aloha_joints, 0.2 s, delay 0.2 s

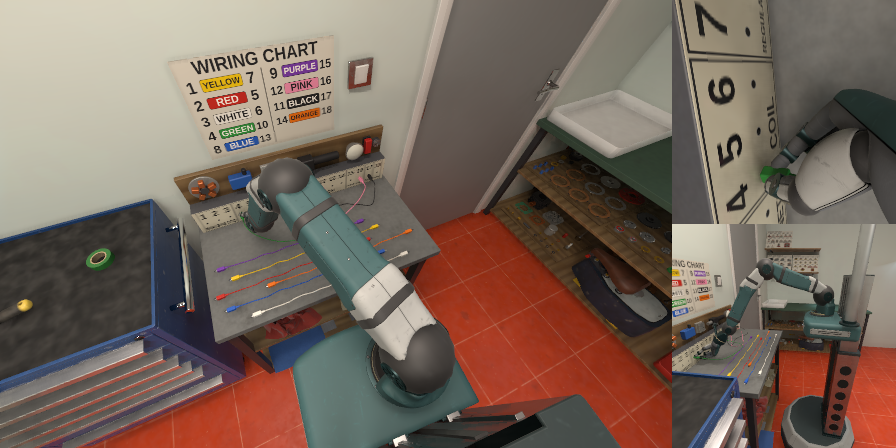R joints -23 62 89 -13 154, 708 277 51, 76 61 -23, 2 -37 -93, 0, tips 13 40 123, 15 61 126, 6 45 63. Torso joints 705. Base. Camera 8 149 828, 57 -19 -80, -32 -95 0
[-0.402, 1.087, 1.549, -0.227, 2.685, 0.00, 0.013, 0.040, 0.123, 0.015, 0.061, 0.126, 0.006, 0.045, 0.063, 0.705, 0.000, 0.000, 0.000]

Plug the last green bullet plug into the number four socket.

[-0.400, 1.048, 1.621, -0.274, 2.682, 0.04, 0.013, 0.035, 0.123, 0.015, 0.066, 0.126, 0.006, 0.045, 0.063, 0.705, 0.000, 0.000, -0.001]
